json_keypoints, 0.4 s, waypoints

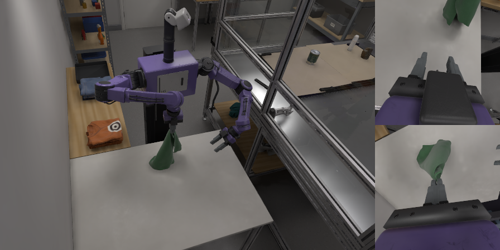R 449 -128 306, 0 0 -100, 23 97 0, 2. L 509 123 139, -7 -73 -68, -100 10 0, 52. Base. Camera 1357 -528 1329, -63 34 -70, 41 91 7
{"right": {"points": [449.8, -127.6, 426.4, 446.9, -138.6, 306.4, 452.0, -117.0, 306.4]}, "left": {"points": [517.8, 211.1, 220.0, 473.9, 126.7, 138.6, 545.1, 119.9, 138.6]}, "base": [0.0, 0.0, 0.000]}

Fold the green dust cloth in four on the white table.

{"right": {"points": [465.0, -104.9, 396.9, 462.7, -114.5, 276.9, 467.2, -95.0, 276.9]}, "left": {"points": [520.5, 209.8, 212.7, 477.0, 129.3, 127.3, 548.2, 122.5, 127.4]}}
